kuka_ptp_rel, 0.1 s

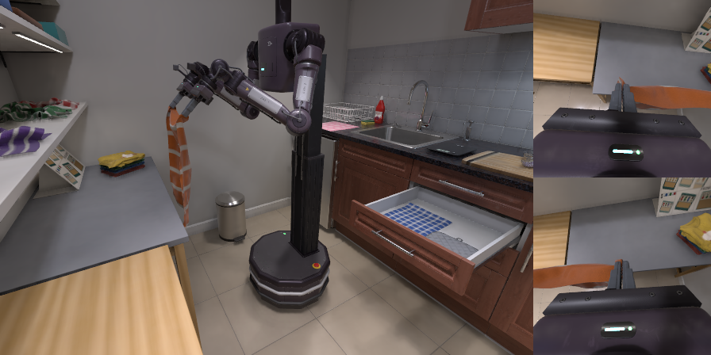R joints 7 4 -6 124 -21 -85 29, 553 -167 1209, 71 4 -71, 2 -100 -4, 2. L joints 15 17 -30 123 17 -88 19, 549 116 1209, 70 -2 -71, 1 -100 4, 2. Torso joints 939. Base. Camera 726 1134 1356, -42 -82 -39, -89 46 -2

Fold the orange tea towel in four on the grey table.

R: GRIP(0.0)
L: PTP_REL {A1 0.12, A2 0.10, A3 -0.15, A4 0.14, A5 0.04, A6 -0.21, A7 0.14}
L: GRIP(0.5)
